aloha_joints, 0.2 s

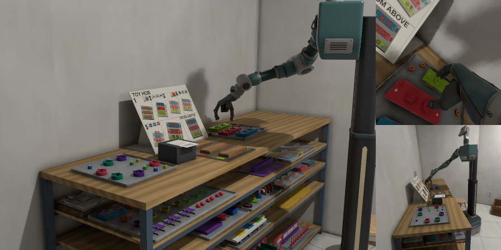R joints 25 53 -46 84 30 -47 49, 561 -349 82, -1 0 -100, 97 -24 -1, 68, tips 15 6 124, 24 88 126, 6 89 125, -10 40 66, -21 39 60. Torso joints 866. Base. Camera 139 1825 484, 27 -94 -20, -96 -28 0
[0.442, 0.926, -0.795, 1.465, 0.516, -0.813, 0.854, 0.71, 0.015, 0.006, 0.124, 0.024, 0.088, 0.126, 0.006, 0.089, 0.125, -0.010, 0.040, 0.066, -0.021, 0.039, 0.060, 0.866, 0.000, 0.000, 0.000]

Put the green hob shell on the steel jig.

[0.518, 0.895, -0.807, 1.264, 0.622, -0.726, 0.705, 0.71, 0.015, 0.005, 0.124, 0.024, 0.089, 0.126, 0.006, 0.089, 0.125, -0.010, 0.041, 0.066, -0.021, 0.039, 0.059, 0.866, 0.000, 0.000, 0.000]
